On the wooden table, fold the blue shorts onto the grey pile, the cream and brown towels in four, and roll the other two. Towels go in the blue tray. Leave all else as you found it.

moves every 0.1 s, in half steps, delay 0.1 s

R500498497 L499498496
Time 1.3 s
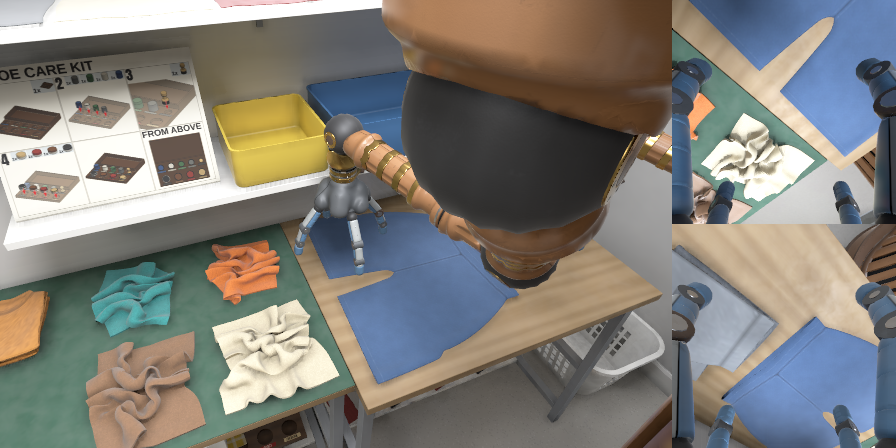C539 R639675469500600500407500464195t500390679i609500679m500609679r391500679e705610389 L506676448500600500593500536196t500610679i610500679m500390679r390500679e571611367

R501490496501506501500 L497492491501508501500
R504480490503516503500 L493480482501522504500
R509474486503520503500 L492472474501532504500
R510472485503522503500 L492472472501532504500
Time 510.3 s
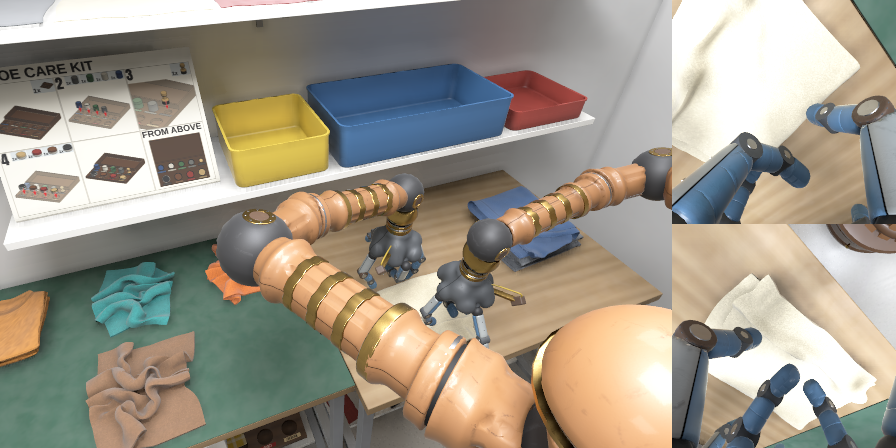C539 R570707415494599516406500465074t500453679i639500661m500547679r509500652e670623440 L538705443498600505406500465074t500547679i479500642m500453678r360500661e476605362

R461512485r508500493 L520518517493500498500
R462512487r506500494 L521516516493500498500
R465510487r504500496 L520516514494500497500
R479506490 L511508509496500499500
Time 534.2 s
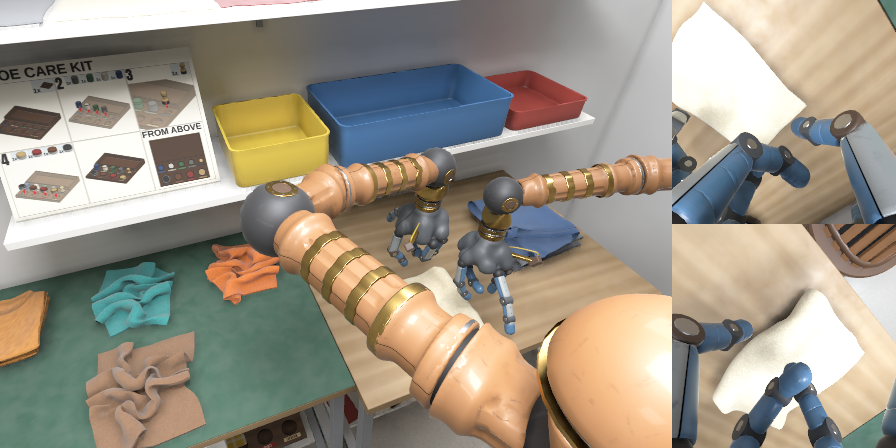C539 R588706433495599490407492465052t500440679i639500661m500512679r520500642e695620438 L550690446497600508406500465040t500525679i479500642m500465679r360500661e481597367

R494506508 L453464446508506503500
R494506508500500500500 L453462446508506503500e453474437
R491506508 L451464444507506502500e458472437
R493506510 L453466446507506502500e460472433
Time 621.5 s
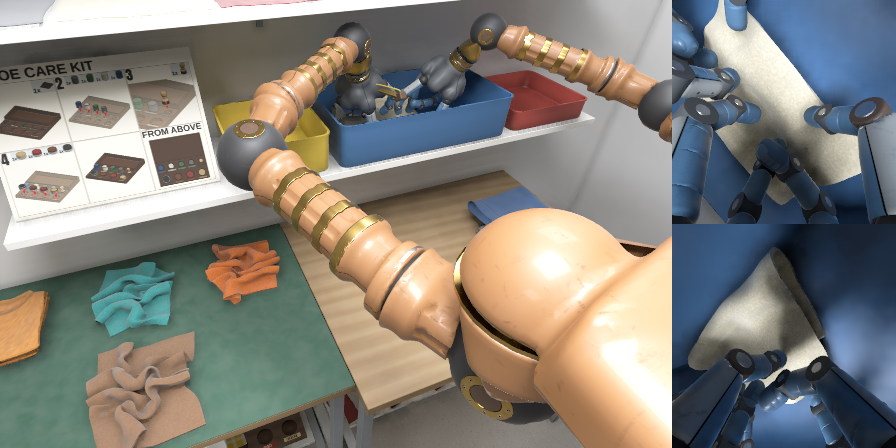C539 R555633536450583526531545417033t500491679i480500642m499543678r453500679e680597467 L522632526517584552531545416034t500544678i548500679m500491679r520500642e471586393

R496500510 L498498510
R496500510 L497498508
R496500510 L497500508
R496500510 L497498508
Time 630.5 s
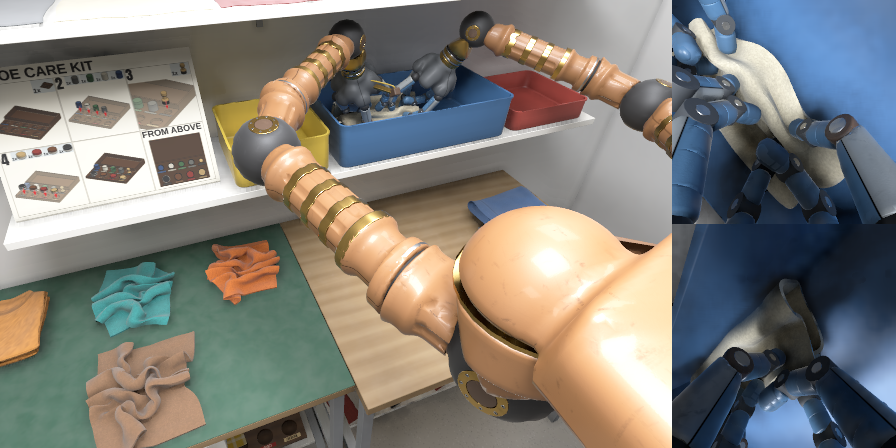C539 R552634545450583525532544416013t500489679i480500642m499521680r454500678e671598468 L520633533518584551531544416013t500521680i547499679m500489679r520500642e476587397

R506502480 L506498483496500499500
R506500480 L506498483
R507500482497500497500 L506500483
R506500480496500499500 L506500483497500500500
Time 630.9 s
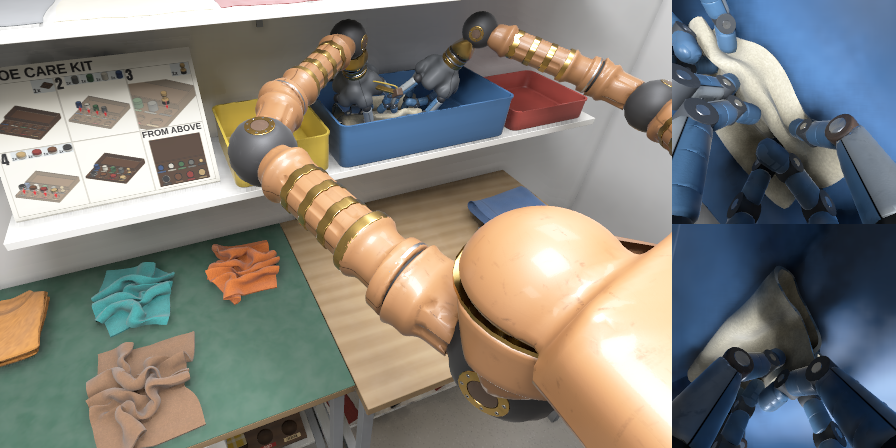C539 R553635541451584524532542415013t500489679i480500642m499521680r453500678e673598468 L521633529518585549532542415013t500521680i547499679m500489679r520500642e475587396

R504500482496500499500 L506498483496500499500
R506502483 L506498483
R506502483496500499500 L506498483497500497500
R506500480e496494501 L506498483496500499500
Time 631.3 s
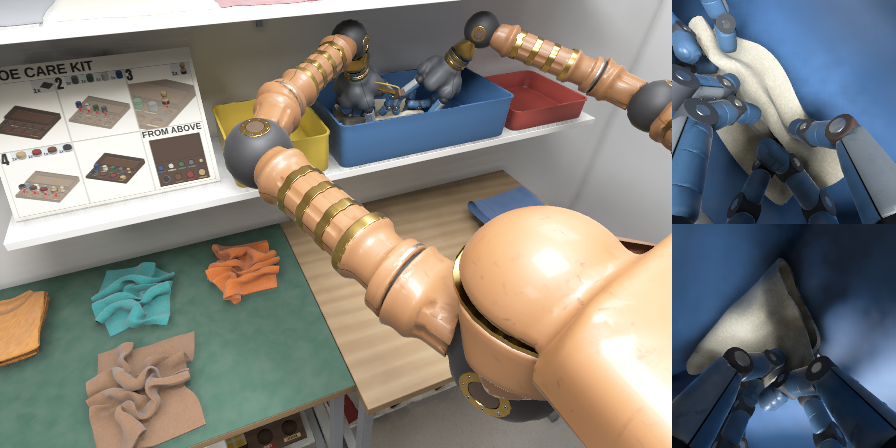C539 R554635538452585522532540414013t500489679i480500642m499521680r453500678e675598468 L522633526519586547532540414013t500521680i547499679m500489679r520500642e473587395

R506500480497500497500e497496500 L506500483e506498506
R507500482e496502501 L506500483497500500500e504500504
R504500482496500499500e496504501 L506498483496500499500e503502500
R504500482e497504500 L506500483
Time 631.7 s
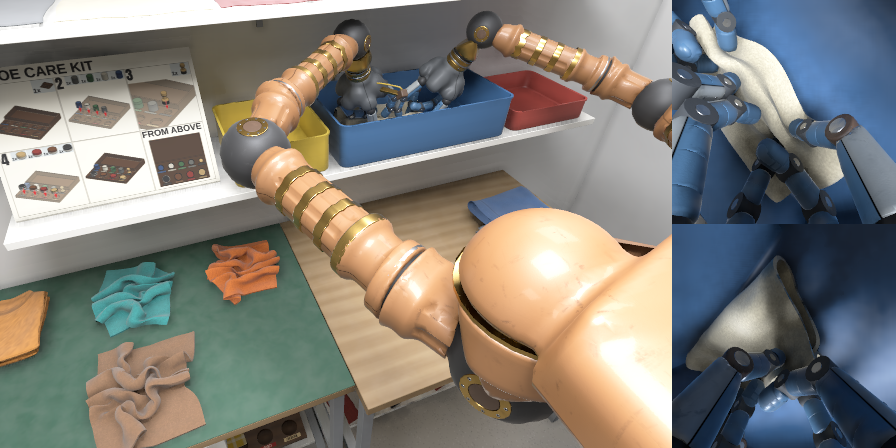C539 R556635534453586520532538413013t500489679i480500642m499521680r453500678e677597468 L524633523519587545533538413013t500521680i547499679m500489679r520500642e472586394

R506500483e500502500 L504500484
R504500487499498499500 L503498489499500499500
L503498494
hold
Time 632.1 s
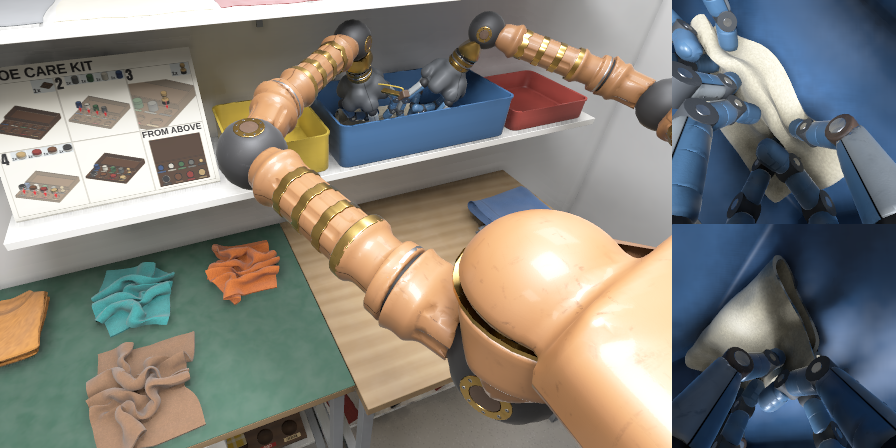C539 R557635532453586518533537413013t500489680i480500642m499521680r453500678e679597468 L524633520520587544533536413013t500521680i547500679m500489679r520500642e471585393

hold
Lm500493501
hold
Lm499493501
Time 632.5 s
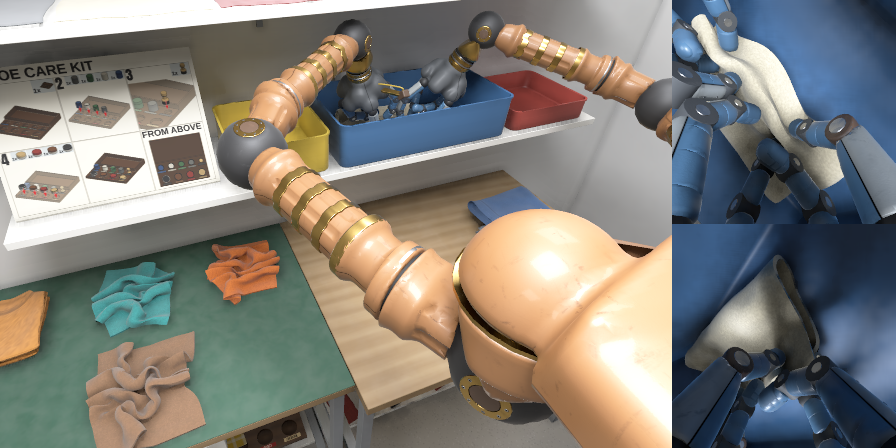C539 R557635532453586518533536413013t500489679i480500642m499521680r453500678e678597468 L524633520520587544533536413015t500521680i547500679m501486680r520500642e471586393

Lm499493500
Lm499493500
Lm500493500
Lm500493500
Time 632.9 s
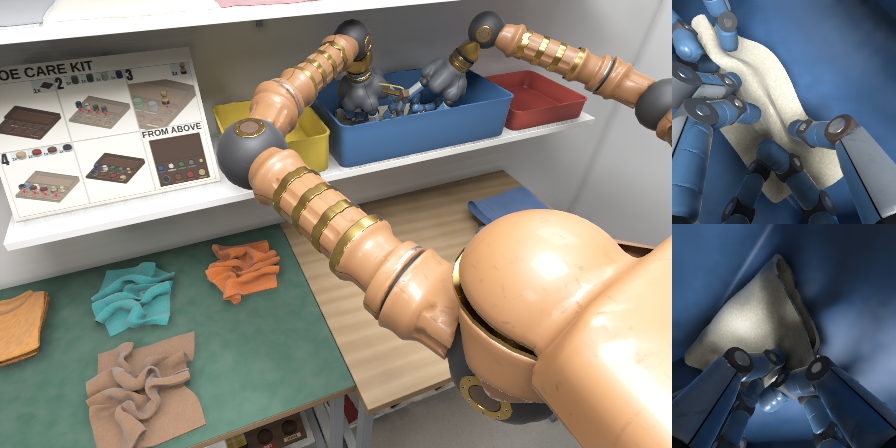C539 R557635532453586518533536413013t500489679i480500642m499521680r453500678e678597468 L525633520520587544533536413022t500520679i547500679m500479680r520500642e471586393

Lm500493500
Lm500493500
Lm500493499
Lm500493499
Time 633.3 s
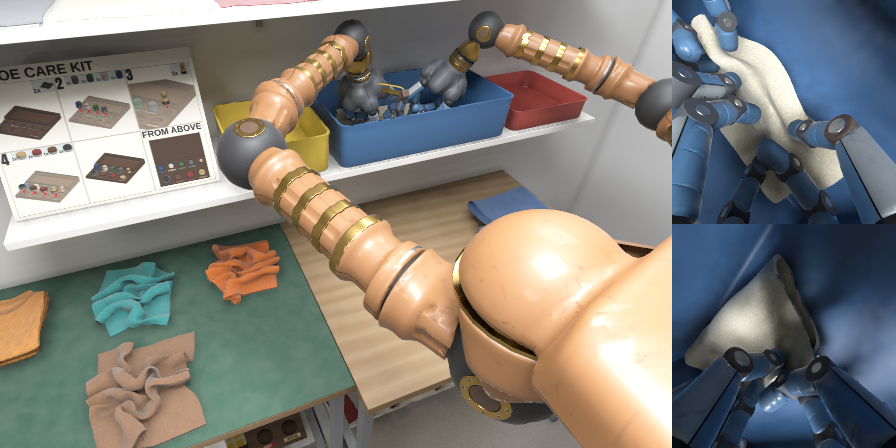C539 R557635532453586518533536413013t500489679i480500642m499521680r453500678e678597468 L525633520520587544533536413030t500520679i547500679m500471679r520500642e471586393

Lm500493499
Rt500498499 Lm500493499
Rt500491499 Lm500492500
Lm500491500
